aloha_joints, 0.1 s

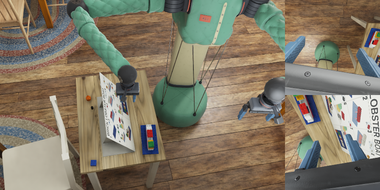R joints 101 76 -101 115 -88 88 35, 660 -472 339, 1 0 -100, 8 -100 0, 54. L joints 87 26 -63 89 86 -116 60, 835 75 526, 0 0 -100, 0 -100 0, 110. Torso joints 748. Base. Camera 1368 -428 1467, -55 2 -84, -3 100 5
[1.514, 0.462, -1.094, 1.548, 1.496, -2.017, 1.055, 1.00, 1.770, 1.320, -1.764, 2.013, -1.535, 1.536, 0.609, 0.49, 0.748, 0.000, 0.000, 0.000]

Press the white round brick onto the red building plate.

[1.514, 0.462, -1.094, 1.546, 1.496, -2.017, 1.053, 1.00, 1.782, 1.392, -1.785, 1.959, -1.551, 1.545, 0.493, 0.49, 0.746, 0.000, 0.000, 0.000]
